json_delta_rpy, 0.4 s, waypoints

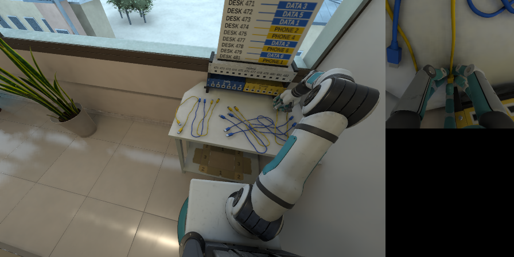R 667 -306 19, 26 6 -96, 92 30 26, 25, tips 0 -16 147, 18 -6 147, 12 16 147, -15 21 147, -19 -6 147. Base. Camera 14 192 616, 58 6 -81, 9 -100 0

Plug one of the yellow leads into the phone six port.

{"arm": {"position": {"x": -0.9, "y": 1.3, "z": -4.2}, "rotation": {"roll": 0.2, "pitch": 0.4, "yaw": 0.0}, "grip": 0.12, "thumb": {"thumb_x": 0.0, "thumb_y": 0.8, "thumb_z": -0.5}, "index": {"index_x": -2.1, "index_y": 0.7, "index_z": -0.6}, "middle": {"middle_x": -4.0, "middle_y": -5.5, "middle_z": -0.6}, "ring": {"ring_x": 0.5, "ring_y": -1.0, "ring_z": -0.1}, "little": {"little_x": 9.2, "little_y": 3.1, "little_z": -0.8}}}
